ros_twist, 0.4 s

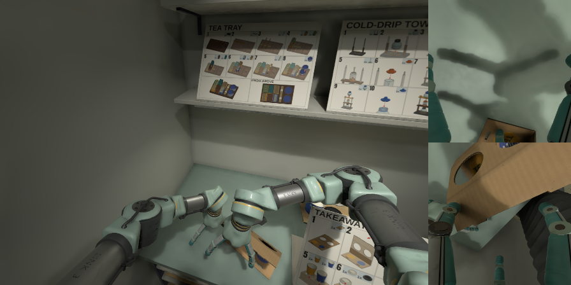R 370 -105 157, 6 13 -99, -95 31 -2, 142, tips 0 -82 147, 71 41 146, -71 41 146. L 514 -53 6, 6 8 -99, 100 3 6, 142, tips 0 109 127, 96 -55 129, -96 -55 129. Base. Camera 112 -13 750, 83 -11 -54, -13 -99 0

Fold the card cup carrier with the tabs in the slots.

right_twist: {linear: {x: -0.075, y: 0.060, z: -0.114}, angular: {x: -0.20, y: 0.19, z: 0.31}}
right_gripper: {position: 0.142}
right_thumb: {thumb_x: 0.000, thumb_y: 0.000, thumb_z: 0.000}
right_index: {index_x: 0.000, index_y: 0.000, index_z: 0.000}
right_middle: {middle_x: 0.000, middle_y: 0.000, middle_z: 0.000}
left_twist: {linear: {x: 0.016, y: -0.012, z: 0.007}, angular: {x: 0.05, y: -0.03, z: -0.23}}
left_gripper: {position: 0.142}
left_thumb: {thumb_x: 0.000, thumb_y: 0.000, thumb_z: 0.000}
left_index: {index_x: 0.000, index_y: 0.000, index_z: 0.000}
left_middle: {middle_x: 0.000, middle_y: 0.000, middle_z: 0.000}
cmd_vel: {linear: {x: 0.000, y: 0.000}, angular: {z: 0.000}}
